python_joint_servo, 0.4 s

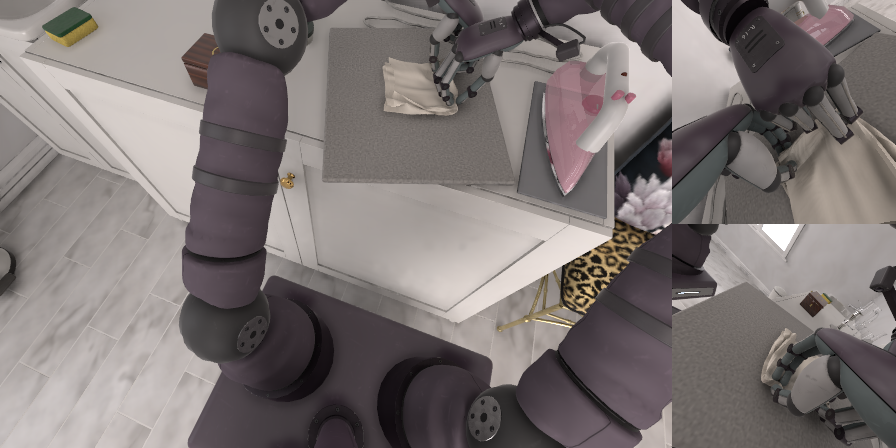R joints 7 43 44 70 -5 77 -75, 603 -13 895, -3 8 -100, -29 95 9, 4, tips 16 34 138, 23 53 140, 7 52 139, -9 34 62, -23 34 56. L joints -9 43 20 61 -10 67 -50, 681 37 896, -3 12 -99, -27 95 12, 6, tips 15 -34 138, 24 -54 140, 6 -55 140, -9 -34 62, -22 -33 56. Torso joints 332. Camera 33 23 1357, 43 17 -89, 36 -93 0
right.servo_j([0.115, 0.756, 0.761, 1.216, -0.090, 1.335, -1.309])
right.gripper.move(0.004)
right.move_thumb(0.016, 0.034, 0.138)
right.move_index(0.023, 0.053, 0.140)
right.move_middle(0.007, 0.052, 0.139)
right.move_ring(-0.009, 0.034, 0.062)
right.move_little(-0.023, 0.034, 0.056)
left.servo_j([-0.156, 0.758, 0.355, 1.066, -0.169, 1.161, -0.872])
left.gripper.move(0.006)
left.move_thumb(0.015, -0.034, 0.138)
left.move_index(0.024, -0.054, 0.140)
left.move_middle(0.006, -0.055, 0.140)
left.move_ring(-0.009, -0.034, 0.062)
left.move_little(-0.022, -0.033, 0.056)
torso.move(0.332)

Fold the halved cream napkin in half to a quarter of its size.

right.servo_j([0.120, 0.756, 0.762, 1.204, -0.090, 1.349, -1.314])
right.gripper.move(0.026)
right.move_thumb(0.015, 0.022, 0.139)
right.move_index(0.024, 0.062, 0.141)
right.move_middle(0.007, 0.062, 0.140)
right.move_ring(-0.009, 0.032, 0.069)
right.move_little(-0.022, 0.032, 0.062)
left.servo_j([-0.168, 0.772, 0.357, 1.043, -0.175, 1.170, -0.864])
left.gripper.move(0.025)
left.move_thumb(0.015, -0.022, 0.140)
left.move_index(0.024, -0.062, 0.141)
left.move_middle(0.006, -0.062, 0.141)
left.move_ring(-0.009, -0.032, 0.070)
left.move_little(-0.022, -0.032, 0.063)
